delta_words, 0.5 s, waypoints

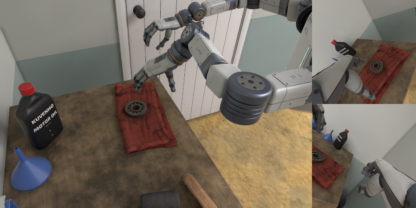R -10 514 931, -48 87 -14, -83 -50 -24, 36, tips 15 21 124, 21 72 125, 4 72 126, -12 73 122, -27 75 110. L 2 507 639, -2 100 0, 99 2 -16, 96, tips 15 10 124, 21 -102 125, 4 -103 125, -13 -104 122, -28 -103 103. Camera 661, 0 67 74, 100 0 0

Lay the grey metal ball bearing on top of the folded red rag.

R right 0 open 1t500500500i500500500m500500500r499499501l500500500 L right 1 tipaway 0t500500500i500498500m500499500r500500500l500500500
